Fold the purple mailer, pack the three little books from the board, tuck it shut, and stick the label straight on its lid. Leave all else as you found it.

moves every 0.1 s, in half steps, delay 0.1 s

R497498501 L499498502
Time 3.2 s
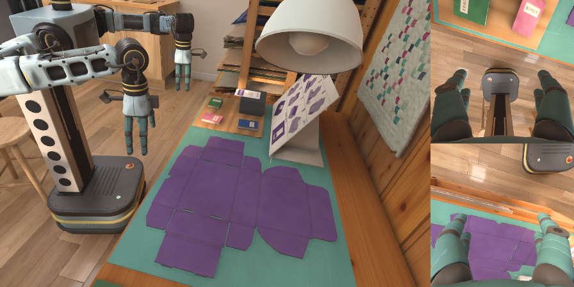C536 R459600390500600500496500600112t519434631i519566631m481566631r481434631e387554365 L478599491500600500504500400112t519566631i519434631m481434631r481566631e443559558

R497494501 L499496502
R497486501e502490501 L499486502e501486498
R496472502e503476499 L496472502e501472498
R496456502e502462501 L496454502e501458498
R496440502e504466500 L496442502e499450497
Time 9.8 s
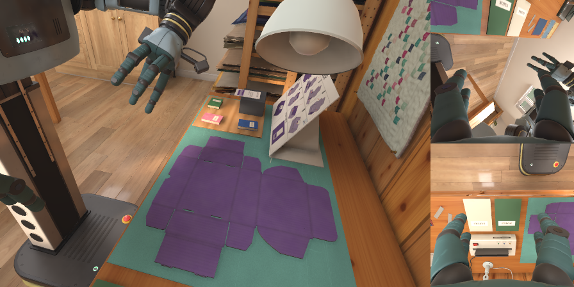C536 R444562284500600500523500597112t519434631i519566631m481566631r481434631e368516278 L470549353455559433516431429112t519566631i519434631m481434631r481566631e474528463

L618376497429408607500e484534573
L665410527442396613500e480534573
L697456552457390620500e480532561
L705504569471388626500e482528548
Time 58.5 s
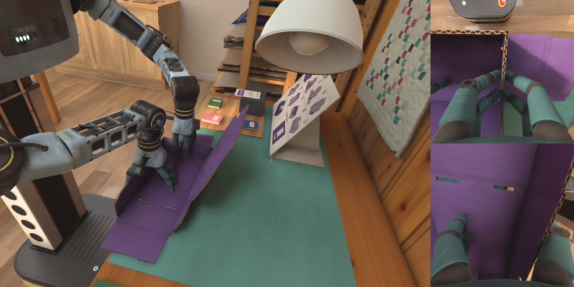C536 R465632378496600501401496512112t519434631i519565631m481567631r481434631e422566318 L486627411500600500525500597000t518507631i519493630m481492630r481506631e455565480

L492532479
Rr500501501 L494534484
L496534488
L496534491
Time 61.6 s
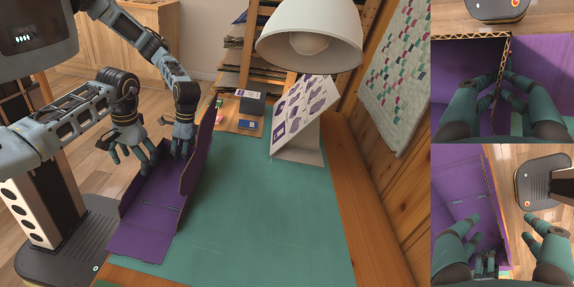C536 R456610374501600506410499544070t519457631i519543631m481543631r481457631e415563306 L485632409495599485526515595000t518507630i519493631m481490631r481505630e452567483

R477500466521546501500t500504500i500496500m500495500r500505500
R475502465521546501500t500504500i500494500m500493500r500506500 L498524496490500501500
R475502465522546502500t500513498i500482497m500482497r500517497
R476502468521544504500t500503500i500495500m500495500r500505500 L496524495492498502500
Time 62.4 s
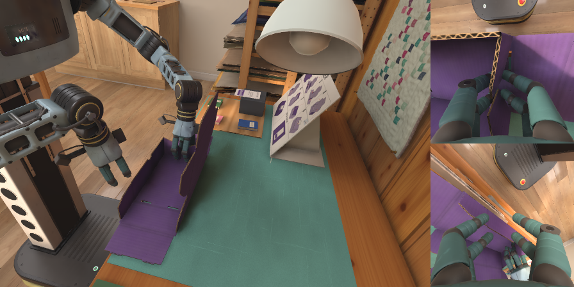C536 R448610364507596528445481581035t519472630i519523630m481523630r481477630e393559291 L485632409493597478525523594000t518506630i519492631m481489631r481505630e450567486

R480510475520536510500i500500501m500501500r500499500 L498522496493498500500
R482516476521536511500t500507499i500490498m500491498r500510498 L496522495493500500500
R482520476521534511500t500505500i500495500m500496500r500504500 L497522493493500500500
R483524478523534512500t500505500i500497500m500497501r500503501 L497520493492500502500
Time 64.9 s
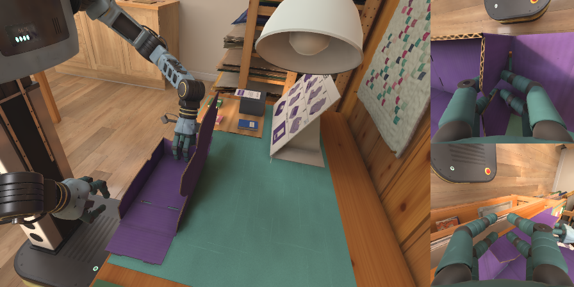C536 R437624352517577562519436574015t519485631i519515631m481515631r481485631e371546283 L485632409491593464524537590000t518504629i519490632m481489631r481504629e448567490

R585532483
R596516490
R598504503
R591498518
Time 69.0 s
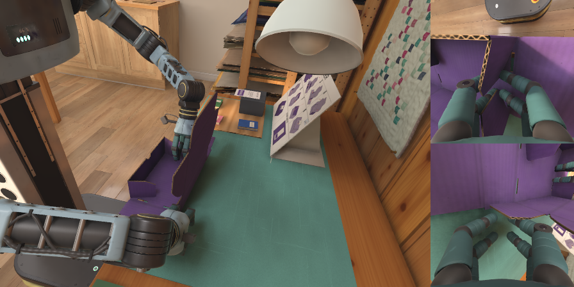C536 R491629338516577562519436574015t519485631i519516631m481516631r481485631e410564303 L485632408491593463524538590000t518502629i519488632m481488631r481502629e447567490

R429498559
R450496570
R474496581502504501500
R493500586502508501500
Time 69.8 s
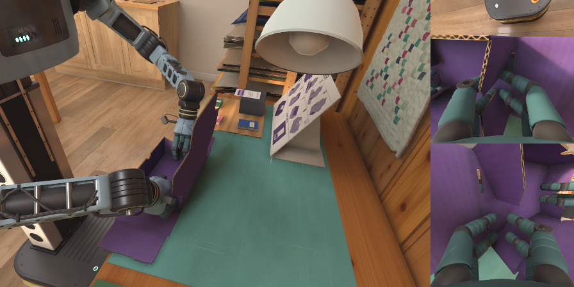C536 R481629361521577560526436572015t519485631i519515631m481513630r481485631e400568301 L485632408491593464524538590000t518502629i519488632m481488631r481502629e447567490

R521500516
Rm500504501
hold
Rm500503502
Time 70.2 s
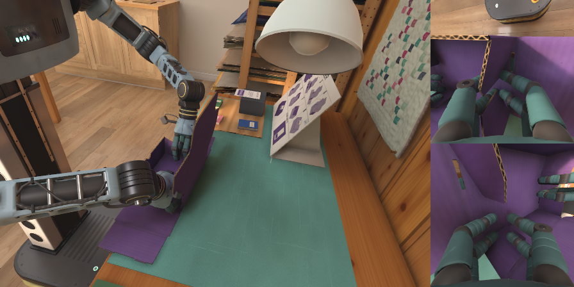C536 R484629364524577559529436572015t519485631i519515631m481515630r481485631e402570304 L485632408491593463524538590000t518502629i519488632m481488631r481502629e447567490

hold
Rm500504502
R494502494500498500500
R487502482502496501500
R474500459502490501500
R465496432503484499500
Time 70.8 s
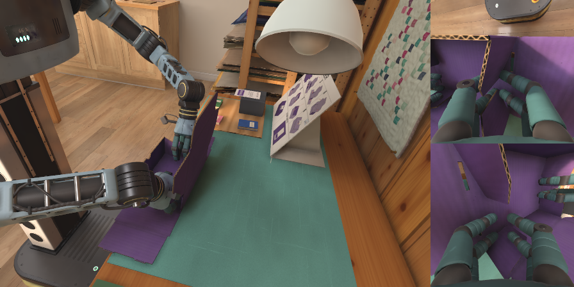C536 R483629363523577560528436572015t519485631i519515631m481518632r481485631e402569303 L485632408491593463524538590000t518502629i519488632m481488631r481502629e447567490

R462488404500482500500
R468482394500482500500m500500499
R481484419m500498499
R490492456
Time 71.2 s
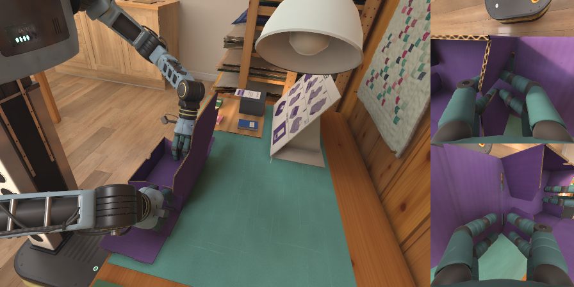C536 R477627347517577562520436574015t519485631i519515631m481518632r481485631e396565297 L485632408491593463524538590000t518502629i519488632m481488631r481502629e447567490

Rm500498499
hold
hold
Rm500499500
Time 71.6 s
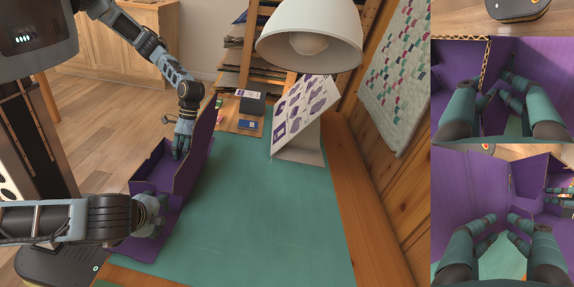C536 R476626344516577562519436574015t519485631i519515631m481516631r481485631e395564295 L485632408491593463524538590000t518502629i519488632m481488631r481502629e447567490

hold
R497498501497504501500
R479486496485522505500e475474472
R458472495472544511500
R440464493464560512500
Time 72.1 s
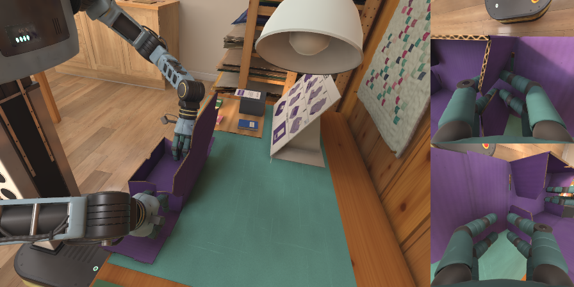C536 R475626344518578560522438575015t519485631i519515631m481516631r481485631e394563294 L485632408491593463524538590000t518502629i519488632m481488631r481502629e447567490

R436464497462568511500
R437470498470570507500
R439478499476570504500
R437488498488568497500
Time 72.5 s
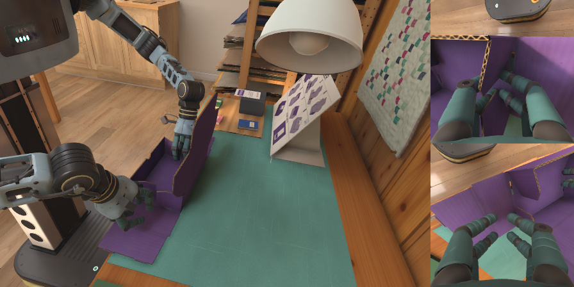C536 R465620342529590532554457572015t519485631i519515631m481516631r481485631e385555287 L485632408491593463524538590000t518502629i519488632m481488631r481502629e447567490

R436496500495566492500
R432506499502568485500
R431514501503570476500
R428522501504576457500
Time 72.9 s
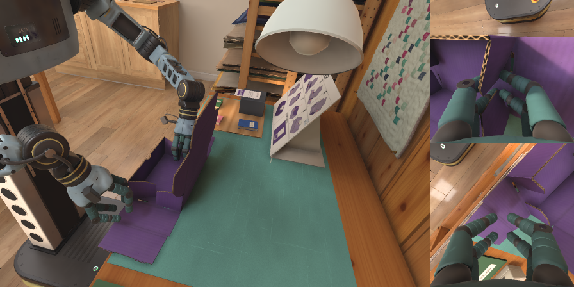C536 R454619342542590513577458548015t519485631i519516631m481516631r481485631e376552285 L485632408491593463524538590000t518502629i519488632m481488631r481502629e447567490

R430526505504578446500
R436528507509576456500 L499516497
R446530506519570474500
R460536503525564483500
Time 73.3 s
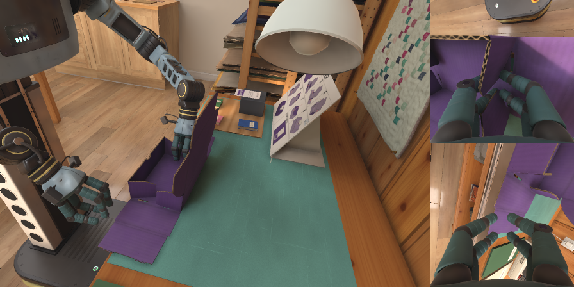C536 R442623342564576491577437512015t519485631i519516631m481516631r481485631e362557290 L485632408491593463524538590000t518502629i519488632m481488631r481502629e447567490

R476542501527560479500
R487552499533556471500 L499516497500500500500
R494562498538552463500
R499572497543548454500e467534552
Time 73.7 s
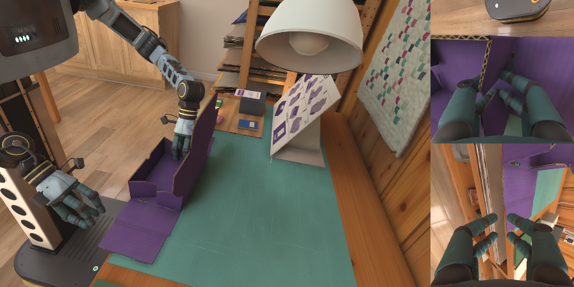C536 R437629342568570479566429474015t519485631i519516631m481516631r481485631e354564298 L485632408491593464524538590000t518502629i519488632m481488631r481502629e447567490

R500576496544544450500e476536556 L499516497502500501500
R502576494543538451500
R503568495540532457500
R512550493529522469500
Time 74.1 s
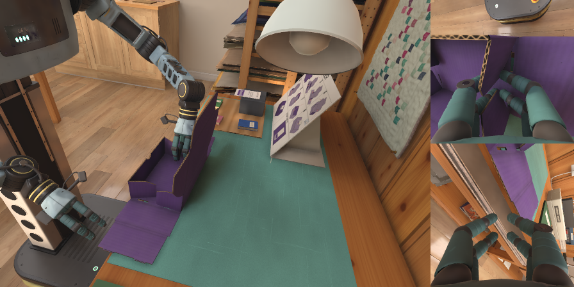C536 R437641341579555474533426442015t519485631i519516631m481516631r481485631e350570308 L485632408490593464524538590000t518502629i519488632m481488631r481502629e448567490

R524530492519514481500
R547514485511508490500 L499516497500500500500
R565508484507504497500
R554504487504502500500
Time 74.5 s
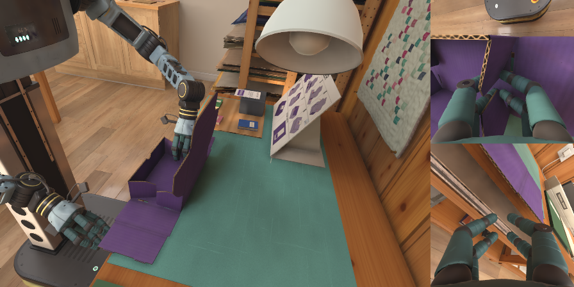C536 R440648340584546473515431429015t519485631i519516631m481516631r481485631e351575314 L485632408491593464524538590000t518502629i519488632m481488631r481502629e448567490

hold
R509500496
hold
hold
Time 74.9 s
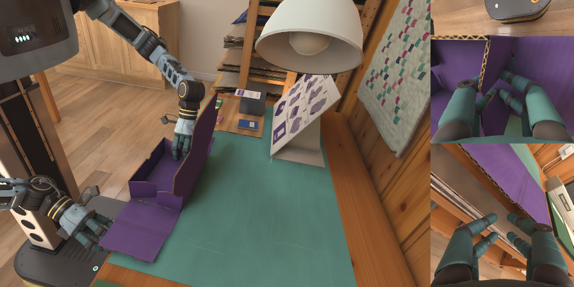C536 R447648338584547473514432428015t519485631i519515631m481516631r481485631e354577314 L485632408491593463524538589000t518502629i519488632m481488631r481502629e448567490

hold
hold
R504466498516500494500t500499500i500501501m500501500r500499500
R505430496534500488500t500497500i500503501m500503500r500497500
R506406494546500487500i500504501
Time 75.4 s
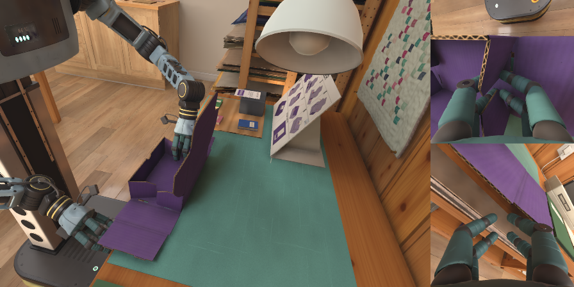C536 R447645338585546475513435425015t519484631i519515631m481516631r481484631e354576313 L485632408491593463524538589000t518502629i519488632m481488631r481502629e448567490

R508406495550500492500t500496500i500507500m500504500r500496500
R512414496554500501500i500507500e500436429
R515422498557500508500t500495500i500509500m500505500r500495500e505434432
R516432501557498515500t500496500i500508500e506436442
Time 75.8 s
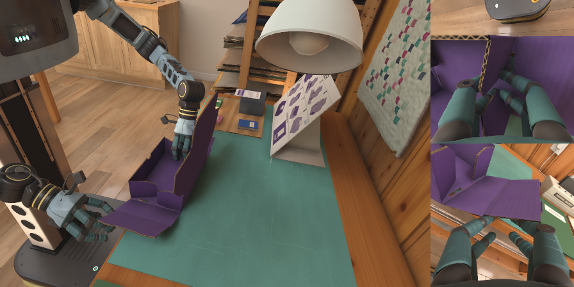C536 R448630338586549489511460409025t518480631i519521631m481520631r481480631e351566302 L485632408491593463524538589000t518502629i519488632m481488631r481502629e448567490

R518438502552498519500t500494500m500506500r500494500e507442452
R520446506542494520500t500495500i500502500e516448456
R521450511529490521500t500493500i500502500m500506500r500494500e531452456
R523458520519484522500m500504500e549458457
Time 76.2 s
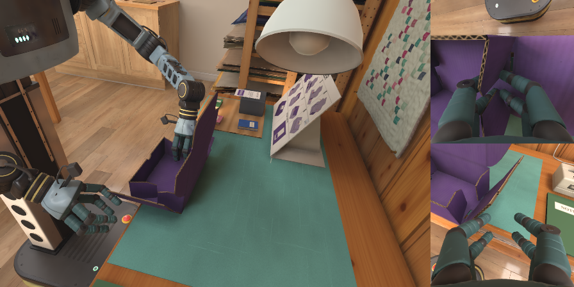C536 R451619338581559506515490402038t518473631i519527631m481525631r481475631e352555293 L485632408491593463524538589000t518502629i519488633m481488631r481502629e448567490

R526462526511482524500t501493500i500504500m500505500r500494500
R531466529505482525500m500504500r500496500
R539464528501482524500t501493500i500506500m500506500r500495500
R556464524497484524500t500494499r500496500
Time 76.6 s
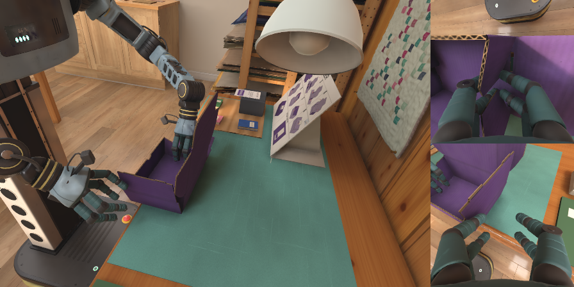C536 R455613343571568518525499403048t519467631i519530631m481530631r481469631e361550286 L485632408491593464524538590000t518502629i519488633m481488631r481502629e448567490

R574462521496488521500m500503500
R578466523503492518500 L498516499501502503500
R570474528511498512500i500499500m500499500r500501500 L498516499502502504500
R559480530524506511500t500505500i500492499m500492499r500508499 L498514499503502507500
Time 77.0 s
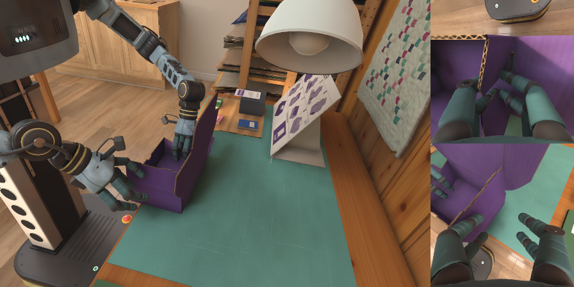C536 R467607346561576522532502405056t519462630i519534631m481534631r481466631e373555287 L485633408490593464524538589000t518501629i519487633m481488631r481502628e448567490

R552486531532514509500t500512499i500482496m500483496r500517496 L498514499502504511500
R544490531537522509500t500519498i500474493m500474493r500526493 L501514498503506514500
R539494532538526508500t500499502i500506501m500506501r500494501 L501512498505506515500
R532504532533532507500t500492502i500514502 L499512497505506515500
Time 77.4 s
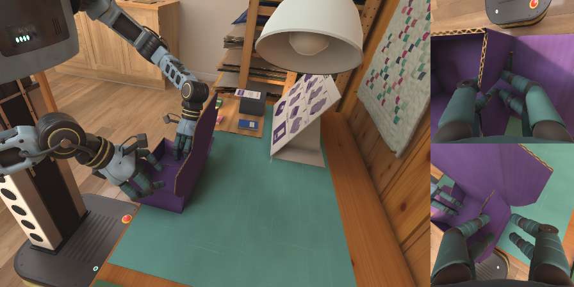C536 R475604352559575531523521405023t519477629i519516628m481516627r481484628e380562291 L486633408485592465524538589000t518502629i519488633m481487631r481501628e449567488

R526516531528536504500t500490502i500515503m500515503r500485503 L499510497505506515500
R519532529522540502500t500490501i500511501m500511501r500487501 Lt500496498i500516493r500495499
R515546529516542501500t500496500r500487501 L497510498502504508500
R510554525504542500500i500506500m500506500r500485501e489558569 L497512498
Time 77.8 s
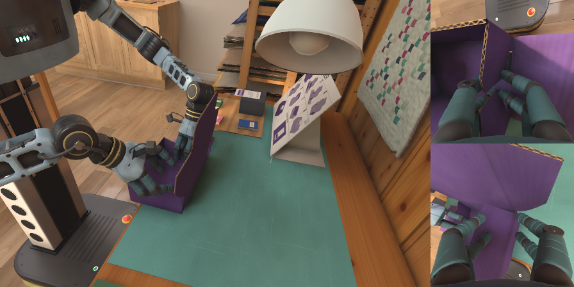C536 R480607357563571530503537407052t519465632i519532631m481532631r481472630e381570298 L486632408478592468524537590000t518504630i519489632m481487632r481501627e451567485

R508556521493540500500t500501499i500502500m500502500 L497512498501502506500
R506552513483532501500
R505544508475524503500t500505500i500496500m500496500r500501500
R506538502471518505500t500504500r500504500
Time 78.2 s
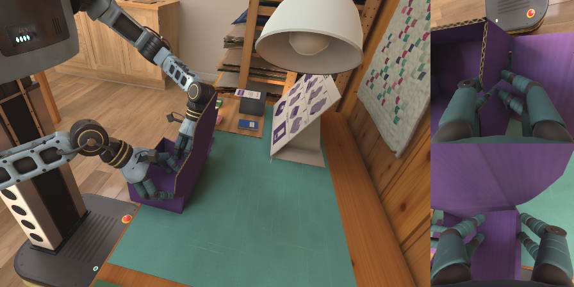C536 R482616360568572514483534407055t519465631i519535631m481535631r481459631e380579310 L486632409477592468524538589000t518504630i519489632m481486632r481501627e451567484

R507530500470514507500m500500501
R507520500478508505500m500501500r500505500
Rt500502500i500497500m500496500
Rt500506499i500491498m500490498r500509499
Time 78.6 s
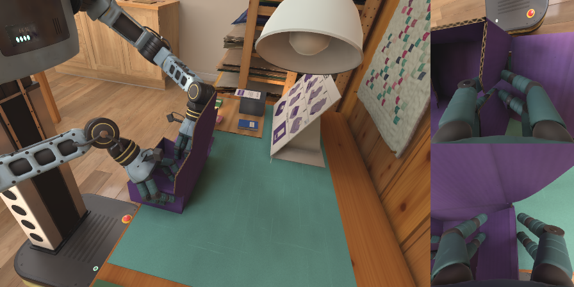C536 R482621360566575498475519405048t519468631i519532631m481534631r481462631e383583318 L486632409477592468524538589000t518504630i519489632m481486632r481500627e451567484

Ri500492499r500508500
Rt500498500i500502500m500499500r500506500
Rr500506501
Ri500505501r500507501
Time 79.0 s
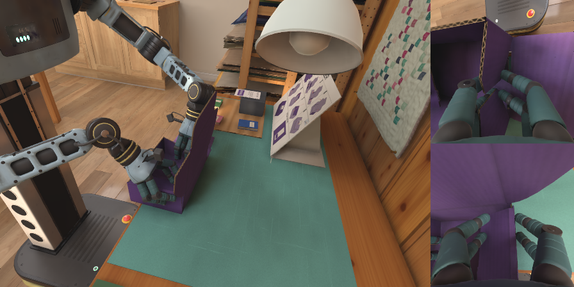C536 R483621360565576497475518405041t519471631i519529631m481532631r481464631e384584318 L486632409477592468524537589000t518504630i519489632m481486632r481500627e451567484

Rr500507500
Ri500501500m500498500r500507500
Rt500502500i500498500m500499500r500504500
R499504497488502500500t500504500i500493499m500493499r500508499
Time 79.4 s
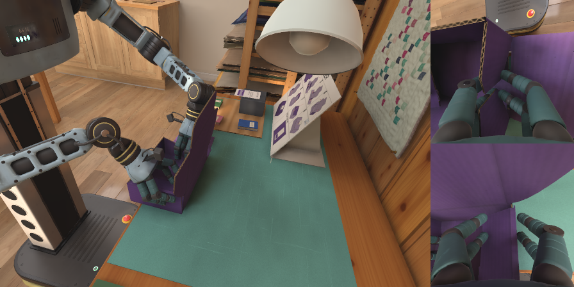C536 R483621360565576497475518405048t519468631i519532631m481533631r481467632e384584318 L486632409477592468524538589000t518504630i519489632m481486632r481500627e451567484

R498510499474502500500t500512497i500481495m500480495r500520495
R500514500462502500500t500518495i500471491m500470491r500530491e521508523 Li500514494m500516494r500497500
R498516503461500499500t500522492i500465484m500463485r500538484e523508524
R498516506466500497500t500511496i500475490m500474490r500525490 Li500515493r500496499
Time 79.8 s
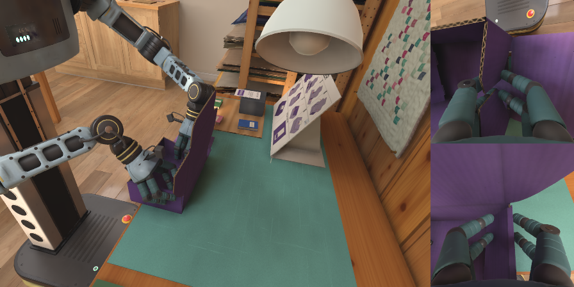C536 R482622359565574485474503404023t519483628i519521629m481523629r481480629e385584321 L486632409477592468524537590000t518504630i519489632m481486632r481500627e451567484

R496518510473498497500t500493505i500505503m500505503r500492504
R495520511481498497500t500489506i500501502m500502502r500495504
R496522507487498499500t500495504i500493499m500495500r500501502
R498514499491498499500t500509497i500478492m500481493r500516494
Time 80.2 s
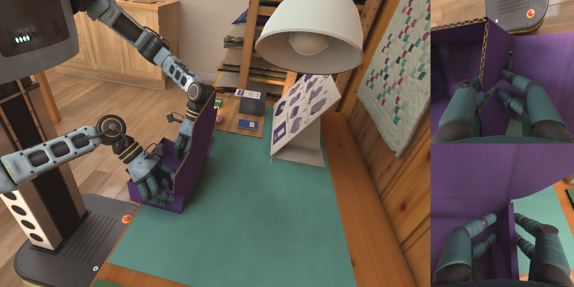C536 R482625359567570473474488404026t519482630i519524631m481522630r481482630e388585323 L486632408477592468524538589000t518504630i519489632m481487632r481501626e451567484

R498510496t500518493i500467485m500470487r500527487
Rt500516493i500467484m500471486r500527486
R498510499t500512493i500465481m500469483r500531482
Rt500508495i500465479m500469481r500531481
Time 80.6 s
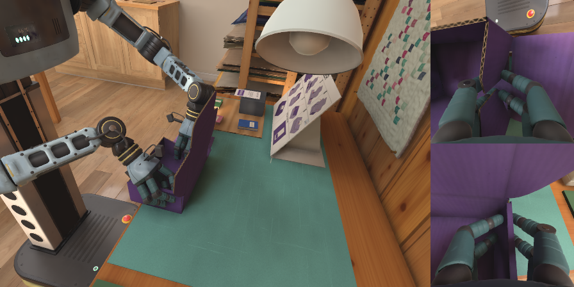C536 R482625357567569471474486405006t519495625i519517630m481514629r481488628e387585324 L486632408477592468524537589000t518504630i519489632m481487632r481501627e451567484

R497508505i500468481m500472483r500523485
R497508505m500473484
R498508503i500469482
hold
hold
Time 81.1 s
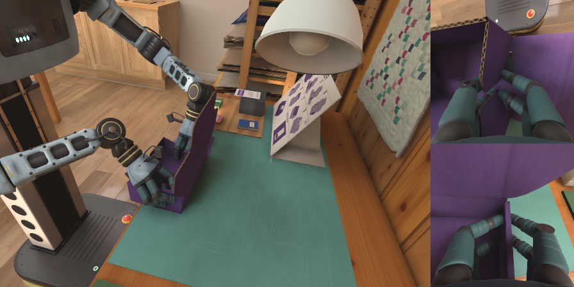C536 R482626357567568471474486405003t519496624i519515629m481512628r481493626e387585323 L486632408477592468524537589000t518504630i519489632m481487632r481501627e451567484

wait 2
R498508503502498501500
R498508503504498500500
R496506502510498499500
R497506501517498496500
R496506500525498495500
